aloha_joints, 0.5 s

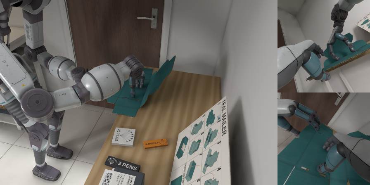R joints 69 23 -61 89 72 -65 -36, 671 87 823, 0 0 -100, 7 100 0, 75, tips 21 10 153, 30 105 155, 6 105 154. L joints -2 9 -20 117 -99 -38 96, 556 160 831, 84 25 -48, -47 -13 -88, 80, tips 21 -8 153, 30 -108 155, 6 -108 155. Torso joints 497. Base. Camera 938 -922 1593, -19 77 -60, 97 25 2
[-0.035, 0.158, -0.348, 2.041, -1.735, -0.669, 1.669, 0.67, 0.021, -0.008, 0.153, 0.030, -0.108, 0.155, 0.006, -0.108, 0.155, 1.201, 0.401, -1.072, 1.552, 1.261, -1.143, -0.623, 0.63, 0.021, 0.010, 0.153, 0.030, 0.105, 0.155, 0.006, 0.105, 0.154, 0.497, 0.000, 0.000, 0.000]

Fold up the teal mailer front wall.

[0.090, 0.215, -0.362, 2.219, -1.012, -0.811, 1.026, 0.60, 0.021, -0.009, 0.153, 0.030, -0.108, 0.155, 0.006, -0.108, 0.155, 1.193, 0.397, -1.078, 1.538, 1.258, -1.137, -0.633, 0.64, 0.023, 0.011, 0.154, 0.031, 0.107, 0.155, 0.006, 0.109, 0.155, 0.496, 0.000, 0.000, 0.000]
